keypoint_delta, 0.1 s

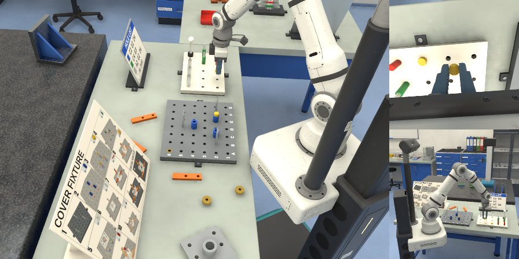R 137 886 1254, 0 100 0, -2 0 -100, 16. Base. Camera 1816, 3 70 71, 100 -4 0

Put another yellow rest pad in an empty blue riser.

R497472451501499492501499508 B500500500
